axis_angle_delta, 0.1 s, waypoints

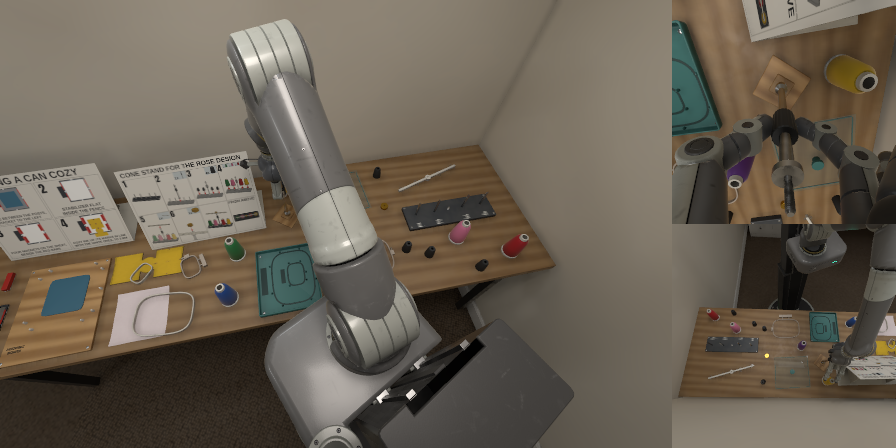R 629 -112 172, 4 -3 -100, 82 -57 4, 19, tips 0 -22 175, 30 117 163, 0 20 178, -30 117 163. Base. Head -36 58. Camera -4 116 981, 43 -31 -85, -59 -81 0

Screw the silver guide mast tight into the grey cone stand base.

position: -0.8 -1.3 4.7; gripper: 0.4; thumb: 0.0 2.4 -1.1; index: 0.0 -1.3 0.8; middle: 0.0 -3.8 -2.0; ring: 0.0 -1.3 0.8
